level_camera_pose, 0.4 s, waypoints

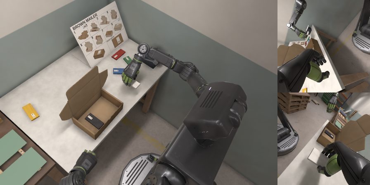R 80 978 726, -1 100 -2, -57 -2 -82, 43, tips 15 17 124, 21 74 125, 4 75 125, -12 74 122, -27 72 109. L -123 974 218, -27 94 19, -59 -1 -81, 30, tips 15 -24 124, 21 -69 125, 4 -69 126, -13 -70 122, -28 -72 109. Base. Camera 1883, 11 83 55, 99 -13 0
R520745431499600498443498418043t500500500i500500500m500500500r500500500l500500500 L469744304473594519441499419030t500500500i500500500m500500500r500500500l500500500 B500500500

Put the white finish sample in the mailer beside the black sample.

R505745414499600498442497419027t500524495i499487497m500493498r500497500 Lt500501500r500500499l500501500
